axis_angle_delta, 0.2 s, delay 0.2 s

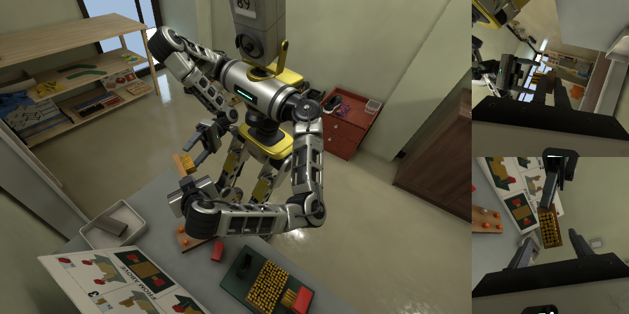R 388 56 251, 95 28 -14, 17 -11 98, 70. L 451 129 250, -30 -81 -50, 95 -24 -19, 15. Base. Camera 611 479 754, -48 -49 -73, -74 67 4

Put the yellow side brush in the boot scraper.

right position: -2.5 -0.7 0.0; rotation: 0.13 0.98 0.12 12.9
left position: -0.2 2.0 -0.2; rotation: 0.57 -0.63 -0.52 8.9; gripper: 0.0
base: 0.0 0.0 0.0
